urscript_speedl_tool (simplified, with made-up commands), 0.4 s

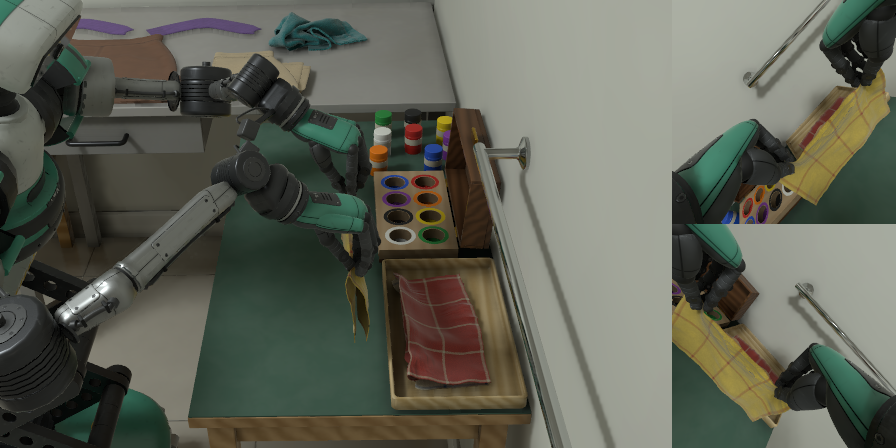R 12 712 923, 24 97 0, 94 -23 26, 0, tips 14 40 125, 19 52 126, 4 51 125, -13 47 122, -28 49 109. L 7 711 1102, 23 97 0, -94 23 26, 0, tips 15 -40 126, 21 -52 126, 4 -51 126, -13 -47 122, -28 -49 110. Base. Camera 898, -1 58 82, 100 2 0

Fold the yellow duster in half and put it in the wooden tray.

right: speedl(in_tool([-0.065, 0.068, 0.023, -0.14, -0.06, -0.01]), a=5)
right: rq_move(255)
right: set_thumb([0.000, 0.000, 0.000])
right: set_index([0.000, 0.000, 0.000])
right: set_middle([0.000, 0.000, 0.000])
right: set_ring([0.000, 0.000, 0.000])
right: set_little([0.000, 0.000, 0.000])
left: speedl(in_tool([0.022, -0.092, 0.022, 0.14, -0.03, 0.00]), a=5)
left: rq_move(254)
left: set_thumb([0.000, 0.000, 0.000])
left: set_index([0.000, 0.000, 0.000])
left: set_middle([0.000, 0.000, 0.000])
left: set_ring([0.000, 0.000, 0.000])
left: set_little([0.000, 0.000, 0.000])
set_base([0.000, 0.000, 0.000])
